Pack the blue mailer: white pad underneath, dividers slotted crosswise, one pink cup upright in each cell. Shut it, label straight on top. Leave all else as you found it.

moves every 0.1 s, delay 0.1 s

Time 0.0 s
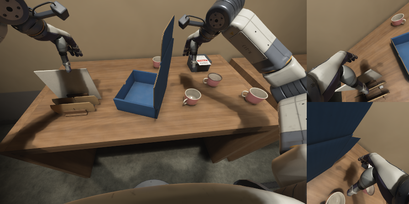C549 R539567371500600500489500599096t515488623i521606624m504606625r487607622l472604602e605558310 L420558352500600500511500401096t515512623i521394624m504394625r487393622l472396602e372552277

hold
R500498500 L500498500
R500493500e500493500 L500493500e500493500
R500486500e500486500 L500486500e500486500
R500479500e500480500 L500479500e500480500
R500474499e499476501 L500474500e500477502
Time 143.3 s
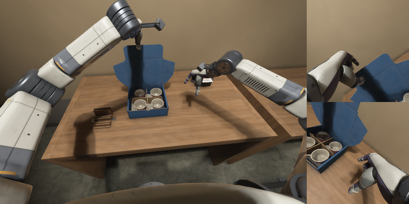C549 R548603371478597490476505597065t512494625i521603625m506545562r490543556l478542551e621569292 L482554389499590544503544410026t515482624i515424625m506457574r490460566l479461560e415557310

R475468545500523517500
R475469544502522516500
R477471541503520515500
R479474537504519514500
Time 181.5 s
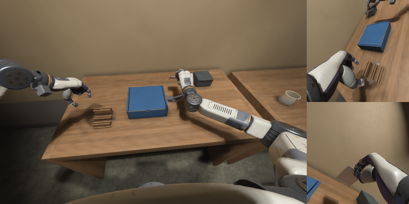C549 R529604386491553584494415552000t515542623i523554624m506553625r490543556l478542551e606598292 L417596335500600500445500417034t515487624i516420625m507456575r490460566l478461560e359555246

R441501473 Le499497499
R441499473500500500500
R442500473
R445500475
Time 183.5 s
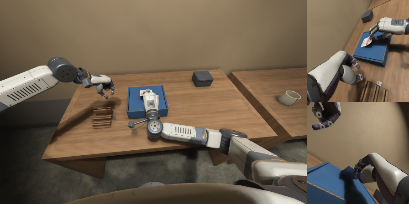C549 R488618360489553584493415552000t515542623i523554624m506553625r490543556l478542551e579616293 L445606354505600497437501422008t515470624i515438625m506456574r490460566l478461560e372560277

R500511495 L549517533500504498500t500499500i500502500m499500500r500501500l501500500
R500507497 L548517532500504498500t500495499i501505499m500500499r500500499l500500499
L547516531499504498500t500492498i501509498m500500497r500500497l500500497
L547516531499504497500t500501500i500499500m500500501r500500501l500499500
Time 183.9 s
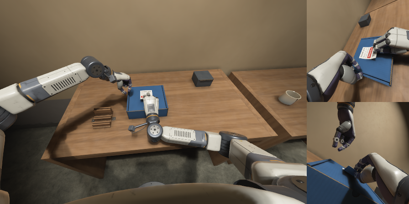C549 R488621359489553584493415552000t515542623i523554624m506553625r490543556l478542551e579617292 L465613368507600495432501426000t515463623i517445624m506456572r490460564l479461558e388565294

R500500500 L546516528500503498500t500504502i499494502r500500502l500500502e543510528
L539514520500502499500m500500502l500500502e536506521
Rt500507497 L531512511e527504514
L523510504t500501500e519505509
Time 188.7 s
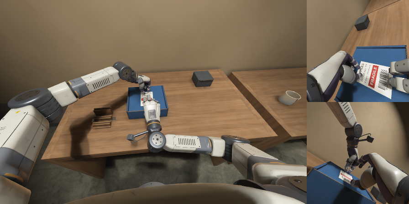C549 R492615346485555583490416554057t515511625i524583625m506583625r490540566l479539559e589615288 L486623376509599496435503424005t512468625i516439626m506456574r490460566l479461560e406570304

R538497503494483499500 L502496493501481502500e496490500
R535503506494483499500 L502501494501482502500
R533504507495484498500 L500501495501482502500
R532504507495484497500 L501501494501483502500
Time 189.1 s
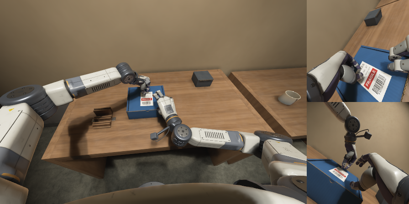C549 R506614347468561573475421556060t515509624i524584625m506584625r490540566l479539559e612598284 L486622374507600499456502410005t515468625i516439626m506456574r490460566l479461560e405567304

R533503507495484497500 L501500493501483502500
R534504507495484497500 L502500494501483502500
R533504506495484497500 L501501494501483502500
R533503506495485496500 L501502495500486502500
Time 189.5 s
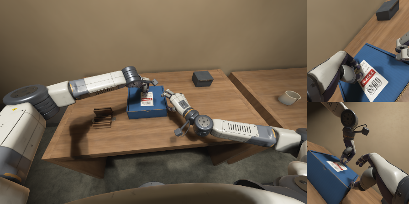C549 R519616350456567560460426554060t515509624i524584625m506584625r490540566l479539559e626582276 L487622372504600502479503402005t515468625i516439626m506456574r490460566l479461560e407568305

R532502506494487496500 L501503496500490501500
R528501505495489496500 L500504498500494501500
R522500504496491496500 L500504499500496501500e504499502
R519500503497493496500 L500503499499496501500e504499502
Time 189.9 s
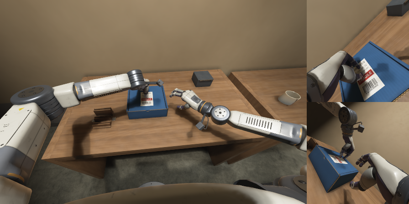C549 R531617351451573547447432550060t515509624i524584625m506584625r490540566l479539559e631576269 L487623370502600503492503400005t515468625i516439626m506456574r490460566l479461560e409569306

R521499503496494496500 L500503499500497500500
R536496504493492492500 L500505499500498500500
R552488506490491487500 L500508499
R559480506487494483500 L500506500
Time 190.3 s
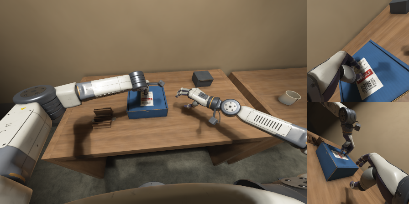C549 R543616352454581536436441549060t515509624i524584625m506584625r490540566l479539559e633577262 L487625370502600503496503400005t515468625i516439626m506456574r490460566l479461560e410570306

R559475505486499481500
R557472503485505480500 Lt501500500
R555471501484508480500
R550472501484509481500
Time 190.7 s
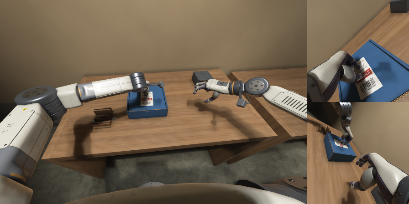C549 R567606353477596518424471558060t515509624i524584625m506584625r490540566l479539559e637561261 L487625370502600503496503400005t515468624i516439626m506456574r490460566l479461560e410570307

R544475502486508483500
R531482501489505488500
R519490501493503493500 Lt501500500
R509496501 Li499499500
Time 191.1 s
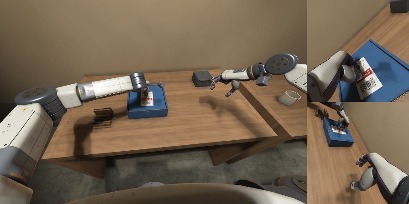C549 R584597353498600502427497569060t515509624i524584625m506584625r490540566l479539559e636561264 L487625370502600503496503400005t515468624i516439626m506456574r490460566l479461560e410570307

R502499501499500498500
hold
R499500500500500500500 Li499498500
hold
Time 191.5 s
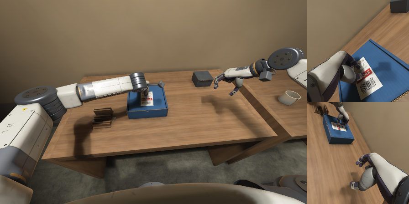C549 R586597353500600500428500569060t515509624i524584625m506584625r490540566l479539559e636562264 L487625370502600503496503400005t515468624i515439625m506456574r490460566l479461560e410570306

hold
Lt501513500i499488500
L500503500t502528499i500474499
Lt502543497i499459497
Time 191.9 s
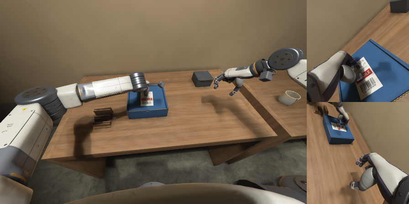C549 R586597353500600500428500569060t515509624i524584625m506584625r490540566l479539559e636562264 L487626370502600503496503400015t516473624i515432625m506456574r490460566l479461560e410570306

Lt501540496i501460495
Lt503533493i501486499
Lt501508499i501504502
Lt498491503i500510503
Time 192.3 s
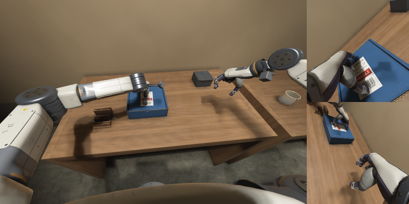C549 R586597353500600500428500569060t515509624i524584625m506584625r490540566l479539559e636561264 L487626370502600503496503400080t518520620i515394623m506456574r490460566l479461560e411571306

L500500500t497485504
L500501500t498489503
Lt499494501
Lt499495501
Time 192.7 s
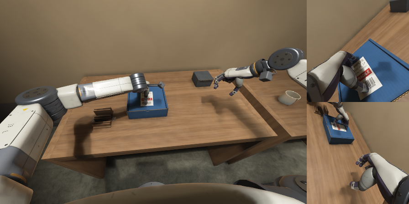C549 R586597353500600500428500569060t515509624i524584625m506584625r490540566l479539559e636562264 L487626370502600502496503400064t515507624i515401625m506456574r490460566l479461560e410571306

hold
Lt499495501
L500500501t499501500i500495499
L500494501t499503500i500494499
L499485501t499504499
L496473498500501500500t500503500e492483500
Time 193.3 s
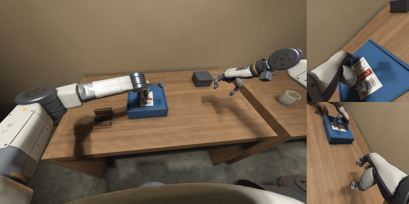C549 R586597353500600500428500569060t515509624i524584625m506584625r490540566l479539559e636561264 L487624370502600502496503400069t514510624i515396624m506456574r490460566l479461560e410569306

R500500500 L490466495500502500500e486478498
L474468487500506500500t501501500
L457477479500510500500
L447484474499512500500
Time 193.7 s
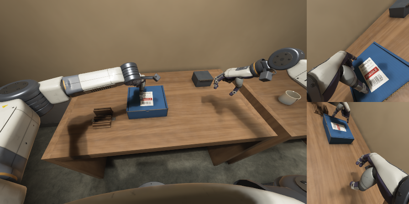C549 R586597353500600500428500569060t515509624i524584625m506584625r490540566l479539559e635562264 L477612365502600503488503401070t515511623i515396624m506456574r490460566l479461560e398562302

L445486473499512501500
L445486473499512501500e449487457
L445486472499512501500e452487452
L445487473499512500500e455489447
